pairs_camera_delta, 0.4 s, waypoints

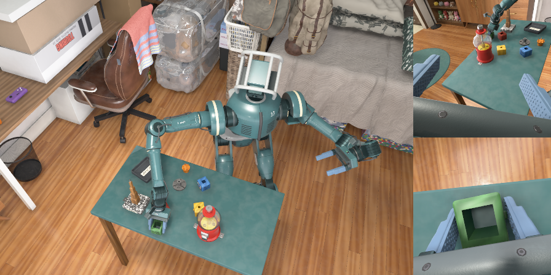R -240 443 1640, -11 90 43, -97 -20 17, 59. L 503 118 1443, -94 34 9, -8 -46 88, 110. Base. Camera 1553, 0 -66 -76

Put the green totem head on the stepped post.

R: position x=+0 y=-2 z=-2 rotation rx=+0.0 ry=-0.1 rz=+0.0 grip=-14 | L: position x=+0 y=+0 z=+0 | base forward=+0 left=+0 turn_left=+0.0
